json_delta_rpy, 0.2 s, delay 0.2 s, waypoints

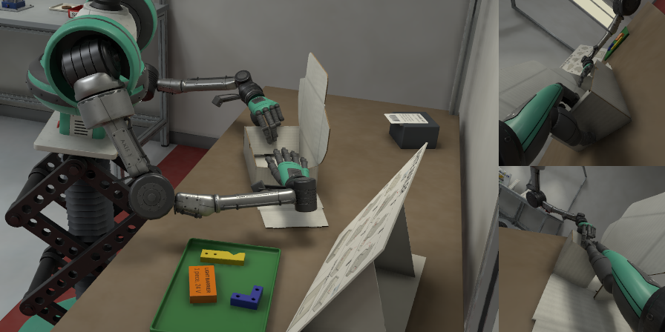R 460 -97 10, -14 58 -81, 4 82 58, 27, tips 50 106 74, 27 143 97, 5 153 102, -18 145 98, -40 122 85. L 456 122 51, 38 -48 -79, -8 83 -55, 34, tips 15 -4 125, 21 -54 124, 5 -53 122, -11 -42 63, -21 -39 60. Base. Camera 295 -1463 748, 6 90 -44, 100 -5 4

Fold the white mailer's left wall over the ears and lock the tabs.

{"right": {"position": {"x": 0.2, "y": 0.9, "z": -12.9}, "rotation": {"roll": 0.0, "pitch": 0.8, "yaw": -0.1}, "grip": 0.30, "thumb": {"thumb_x": 3.2, "thumb_y": -3.0, "thumb_z": 3.1}, "index": {"index_x": 0.1, "index_y": -0.7, "index_z": 0.8}, "middle": {"middle_x": -0.1, "middle_y": -0.4, "middle_z": 0.4}, "ring": {"ring_x": 0.1, "ring_y": -0.4, "ring_z": 0.3}, "little": {"little_x": -0.2, "little_y": -0.2, "little_z": 1.8}}, "left": {"position": {"x": -1.4, "y": -2.9, "z": -17.2}, "rotation": {"roll": -0.4, "pitch": 1.5, "yaw": -0.3}, "grip": 0.29, "thumb": {"thumb_x": 0.4, "thumb_y": -0.7, "thumb_z": 0.1}, "index": {"index_x": -0.7, "index_y": 4.9, "index_z": -1.4}, "middle": {"middle_x": -0.3, "middle_y": 9.9, "middle_z": -2.1}, "ring": {"ring_x": 0.1, "ring_y": 1.9, "ring_z": 2.9}, "little": {"little_x": -0.2, "little_y": -0.1, "little_z": -0.8}}, "base": {"forward": 0.0, "left": 0.2, "turn_left": 0.1}}
